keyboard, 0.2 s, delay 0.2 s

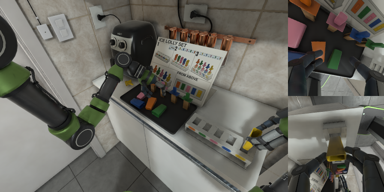R 333 424 249, -30 91 30, -70 0 -72, 41, tips 0 -29 145, 12 29 146, -12 30 146. L 22 468 540, 37 93 5, 86 -32 -41, 66, tips 0 42 145, 12 -41 147, -12 -41 146. Base. Camera 1489, -6 66 75, 100 9 0

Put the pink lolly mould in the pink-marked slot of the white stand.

R> x15 L> a30 f12 w23 i5 e4 j3
